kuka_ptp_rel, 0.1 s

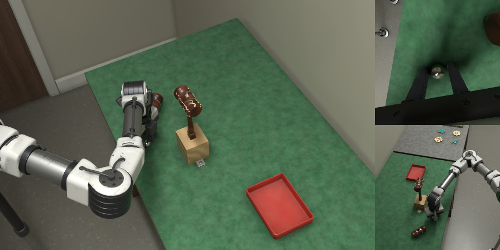R joints 48 85 -105 122 78 -81 -56, 627 87 12, 0 -1 -100, 75 66 -1, 37. Torso joints 645. Camera 557 -844 1189, 14 62 -77, 95 -30 -8

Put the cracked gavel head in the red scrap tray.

PTP_REL {A1 0.32, A2 0.95, A3 1.64, A4 0.82, A5 1.56, A6 -1.00, A7 0.09}
GRIP(37.7)
